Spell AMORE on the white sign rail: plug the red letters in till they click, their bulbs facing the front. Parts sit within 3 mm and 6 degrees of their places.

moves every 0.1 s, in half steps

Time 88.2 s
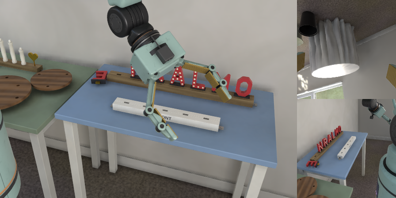C533 R542621407559560446579472555176e470454448

R500500500500500500496
R501502510500498500500
R500504528500496502487
R499508556500492506500
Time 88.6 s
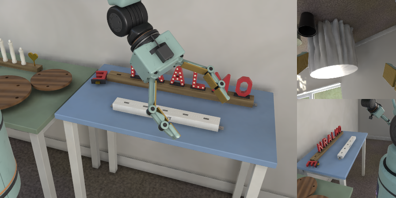C533 R542621411560560447578473556163e470455450

R501510580500490508487
R502514598501488510500
R502516606501486510488
R500516608501484510500
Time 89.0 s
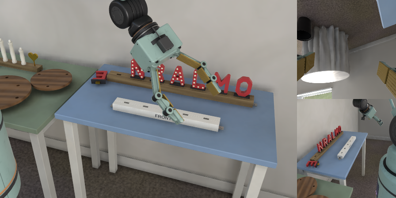C533 R542624432560564452574478563142e467455462

R500516610501484510488
R500516610501484512500
R500516608503484512487
R502516608503484510500
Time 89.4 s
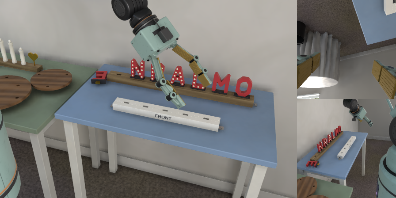C533 R542627453560568457569484570122e463457475

R502516608503482510489
R502516608503482512500
R500514608505484512489
R502516608505484512500
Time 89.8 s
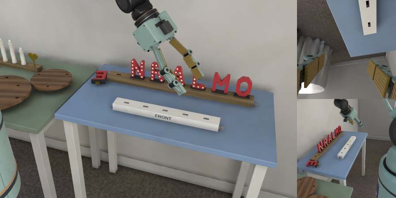C533 R543631479558573464561489578101e459459485

R502516608503482510488
R502516608503482510500
R500516608503484510488
R502514606503484510500
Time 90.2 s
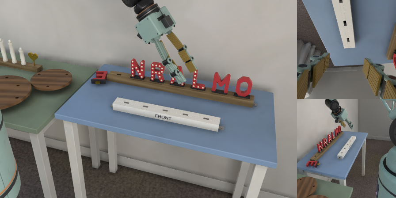C533 R543635502556577470553494585080e457462495

R502514610503482510488
R502516608503482512500
R502516608505484512488
R502516608505484510500
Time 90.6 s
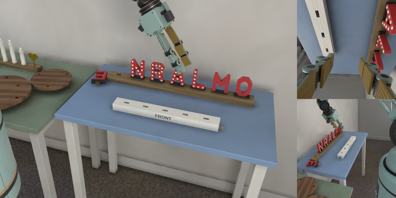C533 R543638526553581476544498590059e455466504

R502518608503484510491
R502524600503484510500
R503528590504484508497
R502536572504488506500
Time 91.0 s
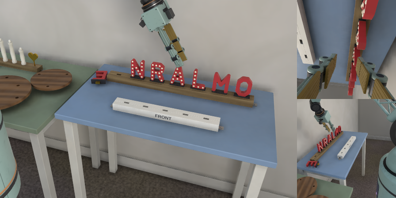C533 R543643546549585481534501594048e455473514

R503548552504490504500
R504560530
R503566512
R502562502502498500500
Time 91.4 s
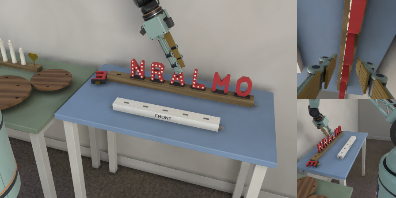C533 R543656552548586483532501595048e458482520

R502552498
R500530498
R500512498
hold
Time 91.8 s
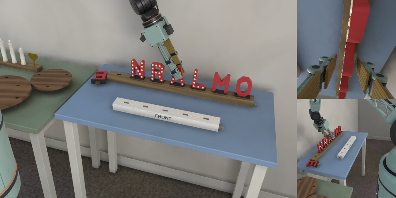C533 R543662552549586484531500595048e461487523

hold
hold
R498500504
R498498506502500500460
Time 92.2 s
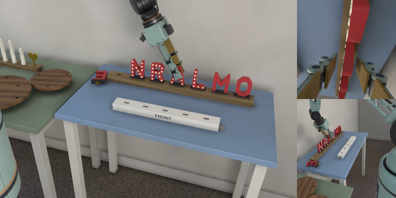C533 R543662553549586484531500595048e461487523

R498498506502500500460
R500498502500500500460
R500500500500500500465
hold
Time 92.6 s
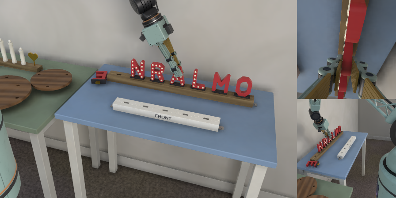C533 R543661553549586484531500595019e461487523

hold
hold
hold
hold
hold
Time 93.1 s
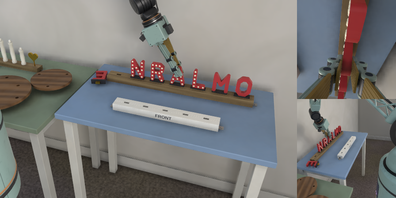C533 R543661553549586485531499595018e461487523

R500484500
R498466500
R490456495
R479460485
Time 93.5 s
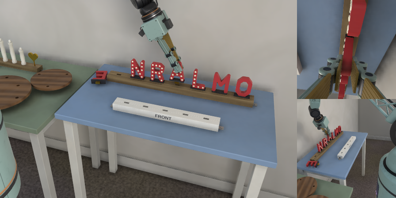C533 R542654552549586485531499595018e458482520

R456472469
R433482454498500500500
R417490443
R412496437
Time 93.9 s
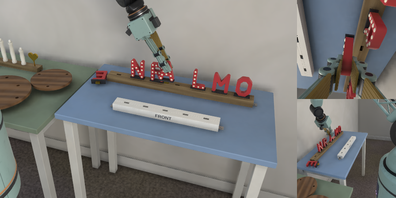C533 R527651542550585486530498595018e451473517

R410500435
R410502437
R410502435
R412502435
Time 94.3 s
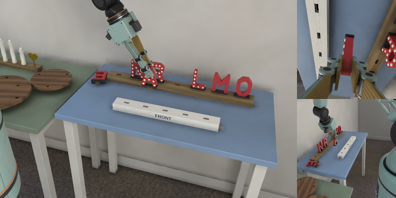C533 R508651529550585486530498595018e444466515

R412504435
R414506439
R429512448
R444516459
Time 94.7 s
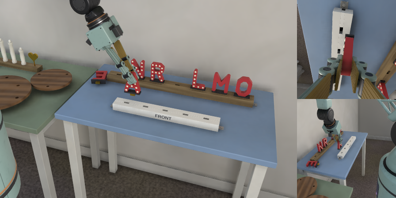C533 R491652517550585486530498595018e438463515

R460520470
R475522479
R489516491
R496506498
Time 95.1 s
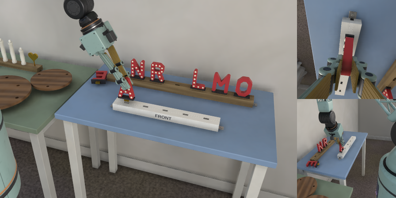C533 R486655514549586484531500595018e438465518

R498500500
hold
hold
R502506502
R502512502
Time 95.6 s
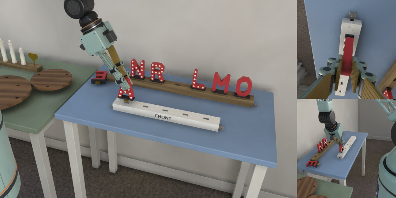C533 R486656514549586484531500595018e438466519

R502518502
R500518500
R500518500
R500514500
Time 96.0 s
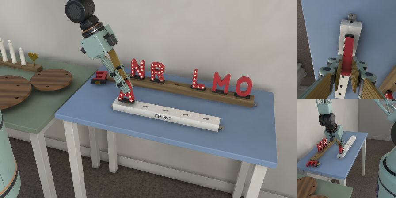C533 R486660514549586484531500595018e441469521

hold
hold
hold
R502510500
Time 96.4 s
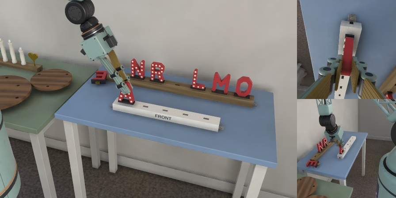C533 R486661514549586484531500595018e441470522

R502518500
R504524500
R506532498
R508534498
hold
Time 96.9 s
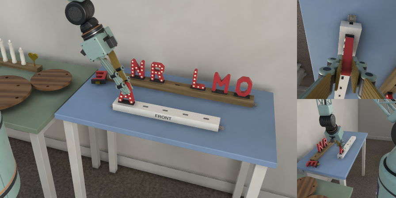C533 R486661514549586485531499595018e442471523

hold
R504520500
R500508500
R500502500
